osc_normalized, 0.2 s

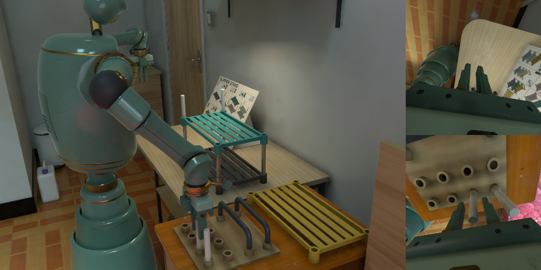R 145 -586 85, -1 0 -100, -7 -100 0, 38. L 342 398 311, 1 -1 -100, 100 -8 1, 14. Base. Camera -236 -1413 714, 41 84 -35, 89 -46 -5

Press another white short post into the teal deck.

[0.000, 0.003, -0.003, 0.000, 0.000, 0.000, 0.31, 0.000, 0.000, 0.000, 0.000, 0.000, 0.000, 0.75, 0.000, 0.000, 0.000]
